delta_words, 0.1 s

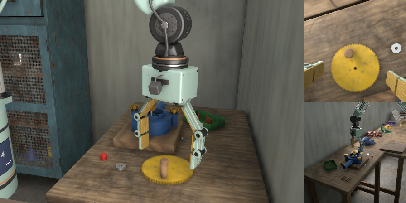R 44 356 665, 0 100 0, -78 0 62, 156. Base. Camera 407, 0 30 95, 100 -1 0

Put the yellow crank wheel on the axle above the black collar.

R down 24 away 1 tipaway 0 B500500500
